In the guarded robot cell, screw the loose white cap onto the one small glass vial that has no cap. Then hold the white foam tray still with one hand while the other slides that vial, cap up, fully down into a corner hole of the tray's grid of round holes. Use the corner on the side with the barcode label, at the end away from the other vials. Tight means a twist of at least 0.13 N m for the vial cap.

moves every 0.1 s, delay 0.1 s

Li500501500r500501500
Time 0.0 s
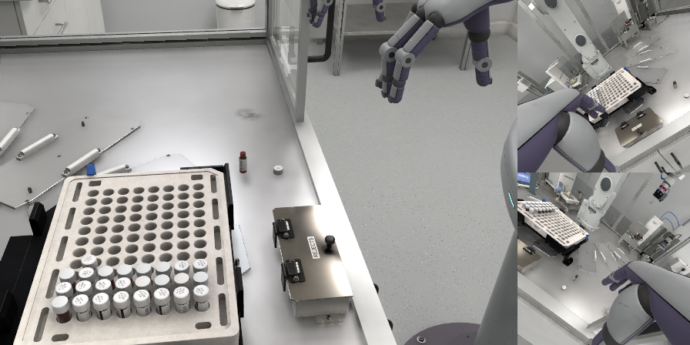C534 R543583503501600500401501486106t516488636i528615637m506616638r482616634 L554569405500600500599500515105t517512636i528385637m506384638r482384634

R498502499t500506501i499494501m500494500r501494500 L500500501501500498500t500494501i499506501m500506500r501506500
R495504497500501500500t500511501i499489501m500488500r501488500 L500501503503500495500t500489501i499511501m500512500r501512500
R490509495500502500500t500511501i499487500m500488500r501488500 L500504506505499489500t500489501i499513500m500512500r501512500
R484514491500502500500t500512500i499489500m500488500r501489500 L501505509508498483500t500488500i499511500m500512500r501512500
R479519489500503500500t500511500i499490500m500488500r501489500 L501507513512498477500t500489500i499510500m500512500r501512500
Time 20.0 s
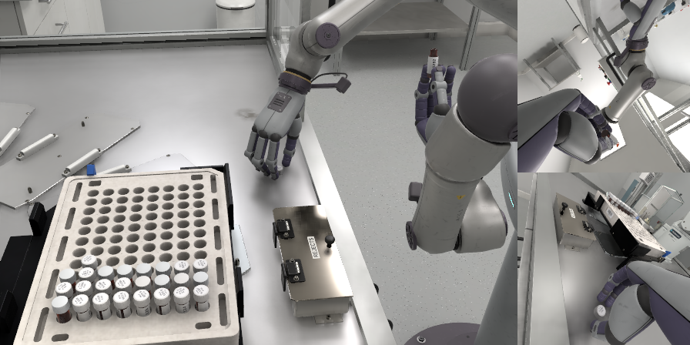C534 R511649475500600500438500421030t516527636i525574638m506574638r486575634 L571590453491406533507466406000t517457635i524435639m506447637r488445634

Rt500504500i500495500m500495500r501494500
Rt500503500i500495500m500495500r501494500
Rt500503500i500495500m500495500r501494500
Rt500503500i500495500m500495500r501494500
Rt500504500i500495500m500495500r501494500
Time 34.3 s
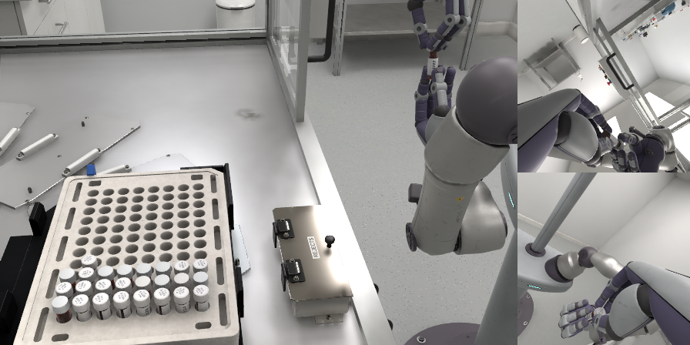C534 R570577457505597477578482441010t517535637i523562638m505562637r488558634 L571590453491406533507466406001t516458636i524436638m506446638r488445634

R501500500
hold
R500501499
R500503499
R500504499
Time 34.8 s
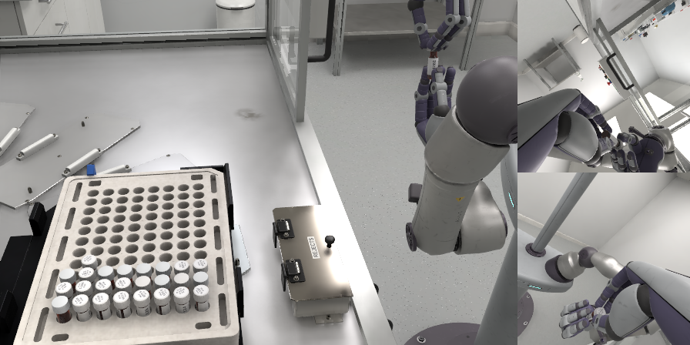C534 R570577457505597477578482441010t517536637i523562638m505562637r488558634 L571590453491406533507466406001t516458636i524436638m506446638r488445634

R500504499
R500505499
R500499500 L500500500
hold
hold
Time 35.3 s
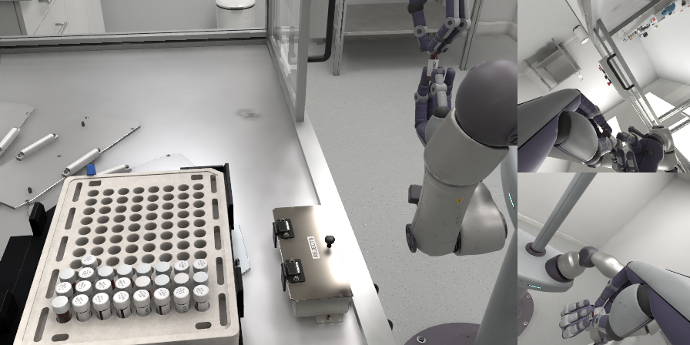C534 R570578457505597477578482441010t517535637i523562638m506562637r488558634 L571591453491406533507466406001t516458636i524436638m506446638r488445634

R500501500
hold
hold
Rt500517495m500494498
R499501500
R499501501
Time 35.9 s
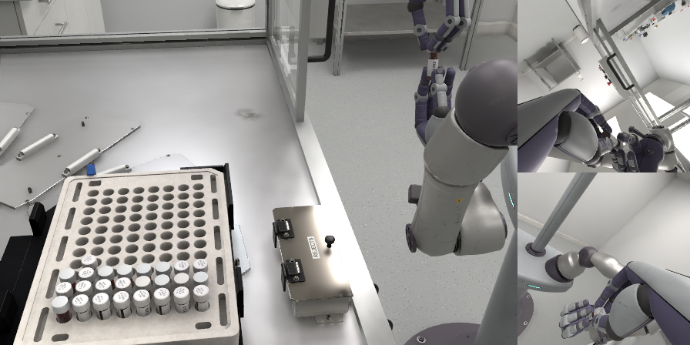C534 R570577457505597477578482441010t516535637i523562638m506562638r488558634 L571591453491406533507466406001t516458636i524436638m505446638r488445634

hold
R500501501
R501501501
R502501500
hold
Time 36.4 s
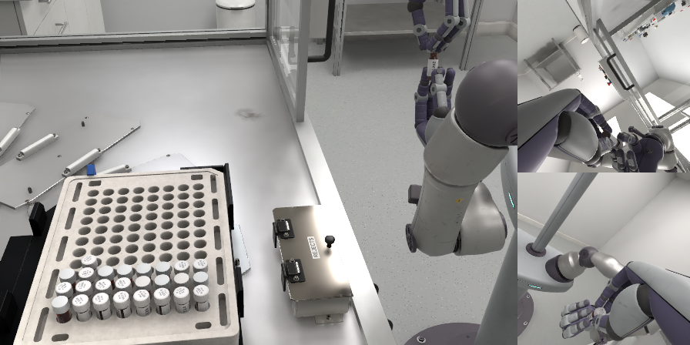C534 R570578458505597477578482441010t515536637i523562638m505563638r488558634 L571591453491406533507466406001t516458636i524436638m506446638r488445634

R501500499
R501500498
hold
R500500498
R499500498t503517494i499490496m500493496
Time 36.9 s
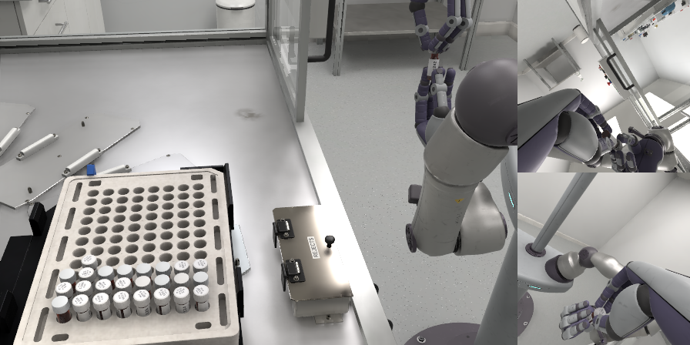C534 R571577457505597477578482441010t515536637i523561638m505563638r488558634 L571591453491406533507466406001t516458636i524436638m506446638r488445634

hold
R498501499
R498501500
hold
R499500501
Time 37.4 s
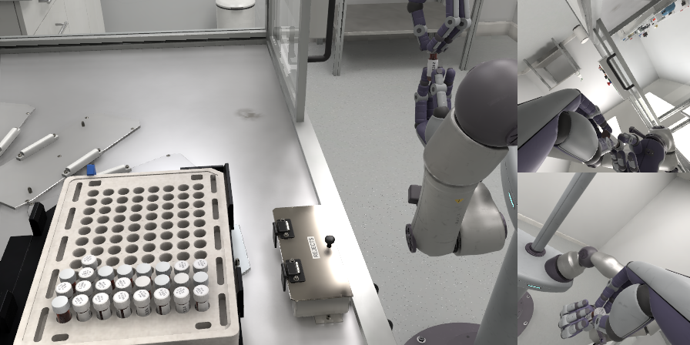C534 R570578457505597477578482441010t516536636i523562638m506562638r488558634 L571591453491406533507466406001t516458636i524436638m505446638r488445634

R498501501
R499501502
hold
R501501502
R501501501
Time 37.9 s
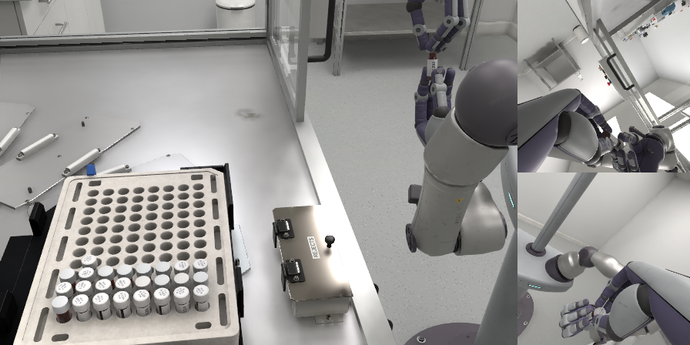C534 R570578457505597477578482441010t516536636i523562638m506563638r488558634 L571591453491406533507466406001t516458636i524436638m505446638r488445634

R501500500
R501500498
R500501498
R500503499
R500504499
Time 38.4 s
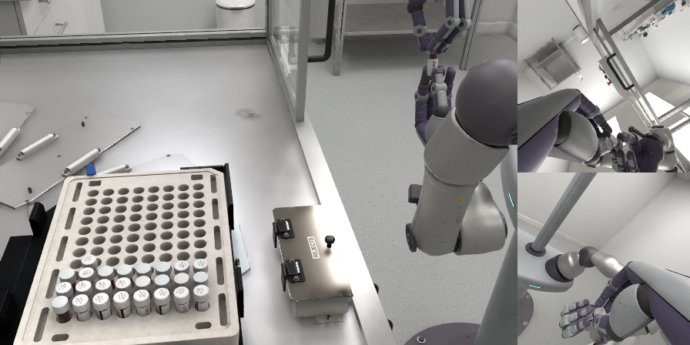C534 R570578457505597477578482441010t516536636i523562638m506563638r488558634 L571591453491406533507466406001t516458636i524436638m505446638r488445634

R500503499
R500503499
R500504499
hold
R500500500 L500500500
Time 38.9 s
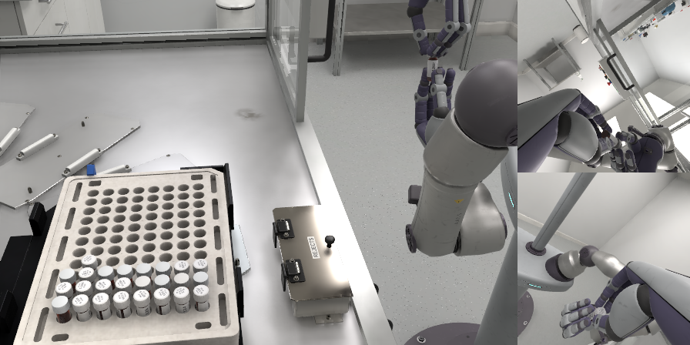C534 R570579457505597477578482441010t516536636i523562638m505562637r488558634 L571591453491406533507466406001t516458636i524436638m505446638r488445634

hold
R500500500
hold
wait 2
R500500500500510498500
R500500499500520495500
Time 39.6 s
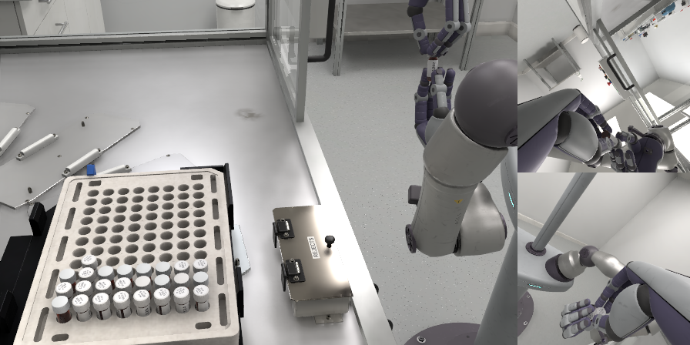C534 R570579457505597477578482441010t516536636i523562638m505562637r488558634 L571591453491406533507466406001t516458636i524436638m505446638r488445634

R500500500501527493500
R499500500501531493500
R500500500501533493500
R500500500501533492500
R500499500501534492500
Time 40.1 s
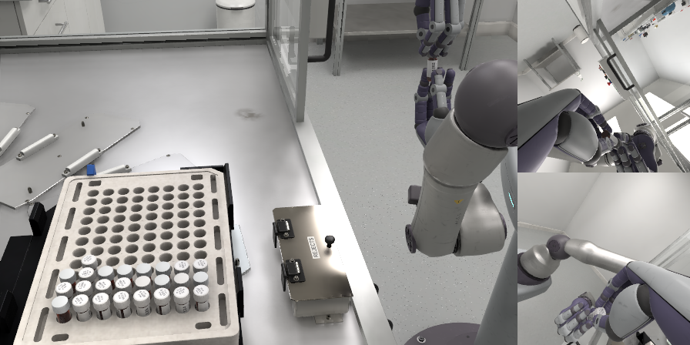C534 R570579456505597476537476410010t516536636i523562638m505562637r488558634 L571591453491406533507466406001t516458636i524436638m506446638r488445634

R500500500501533492500
R500500499501533493500
R499500499501534493500
R500499500501534492500
R500500500501533492500
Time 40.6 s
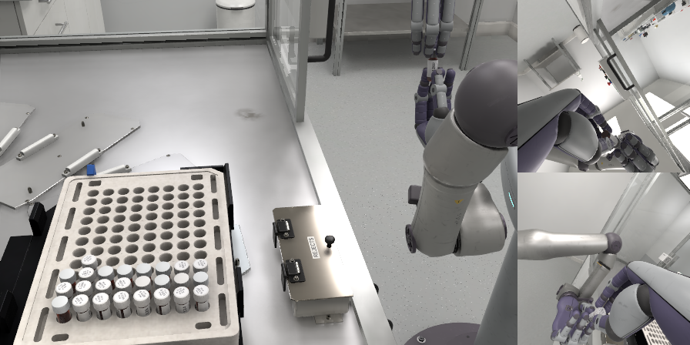C534 R570579456505597475473477406010t516536636i523562638m506563637r488558634 L571591453491406533507466406001t516458636i524436638m506446638r488445634

R500500499502532493500
R500499499502530493500
R500499499501529493500
R500500499501527494500
R500500499501526494500
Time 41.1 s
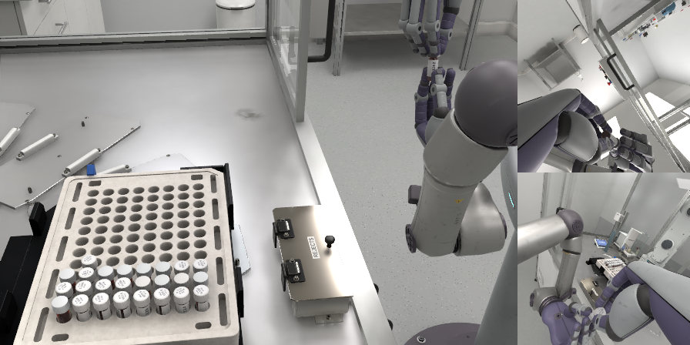C534 R570579456505597475422488438010t516536636i523562638m505563637r488558634 L571591453491406533507466406001t516458636i524436638m506446638r488445634

R500500498502528493500t503517495
R499499499502529493500
R499500499502531493500
R499500500501533492500
R499500499502534492500
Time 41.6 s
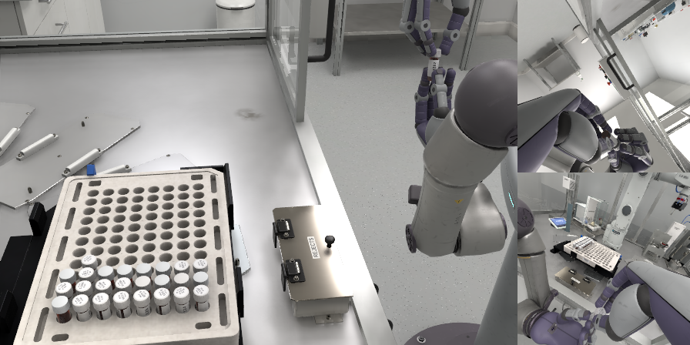C534 R570579456504597474401501486010t516536636i523562638m505563637r488558634 L571591453491406533507467406001t516458636i524436638m505446638r488445634

R499500500502534492500
R499500499502534491500
R499500500502534491500
R500501500502534491500
R500501500502534491500
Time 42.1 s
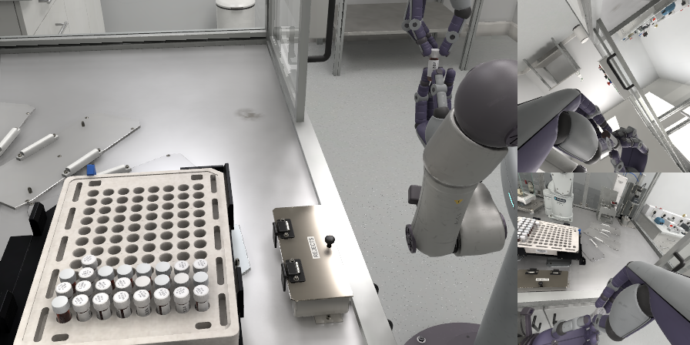C534 R569579456503597474413515547010t516536636i523562638m506563637r488558634 L571591453491406533507467406001t516458636i524436638m505446638r488445634

R500501499502534490500
R500501500502534490500
R500501500502534490500
R500501500502532491500
R500501499501523493500
